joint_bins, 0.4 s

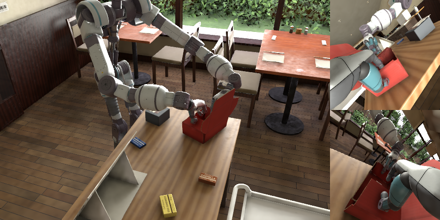R joints 60 20 -39 62 86 -73 -77, 804 -51 106, 13 23 -97, -2 97 23, 26, tips 24 27 133, 25 91 135, 9 55 93. L joints 64 28 -57 51 122 -64 -99, 805 116 54, 14 -42 -90, 2 91 -42, 1, tips 24 -47 150, 28 -80 154, 9 -56 78. Torso joints 550. Base. Camera 1674 -1233 1111, -59 60 -54, 72 69 -1

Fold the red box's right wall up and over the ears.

128 145 141 131 151 114 118 104 125 115 144 125 137 142 128 128 128 128 128 128 128 128 128 128 0 128 128 128 128 128 128 128 128 128 128 128 128 128
